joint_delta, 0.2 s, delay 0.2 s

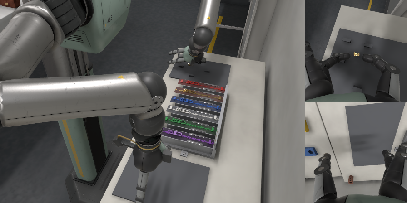R joints 113 78 -124 126 -77 -3 47, 378 -388 122, 1 1 -100, 1 100 1, 126, tips 0 -76 145, 23 101 131, 0 74 147, -23 103 129. L joints 94 23 -138 114 -83 -3 10, 340 336 32, -20 60 -78, 98 20 -9, 27, tips 0 23 129, 23 -102 129, 0 -21 131, -23 -101 131. Torso joints 808. Base. Camera 511 -760 761, -23 70 -67, 95 31 0

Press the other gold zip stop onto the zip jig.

R504501501501496503500500t500500500i500503497m500500500 L506493488501512504503501t500500500i500500500m500500500r500498498 T497 B500500500
